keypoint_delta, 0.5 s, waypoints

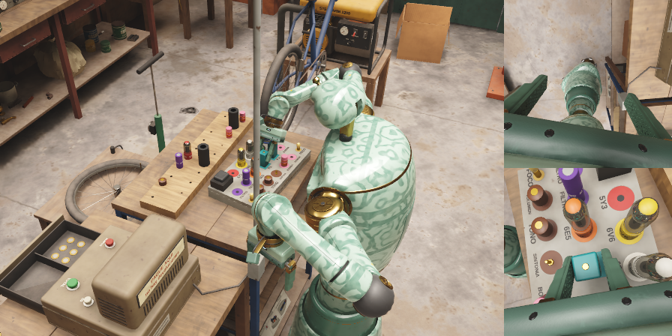R 38 1297 1644, -29 83 -47, -85 0 53, 38. L 42 1056 882, 0 100 1, -72 0 69, 110. Base. Camera 1390, 0 64 77, 100 0 0

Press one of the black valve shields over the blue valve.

R492436500496499502498499505 L500500500 B500500500
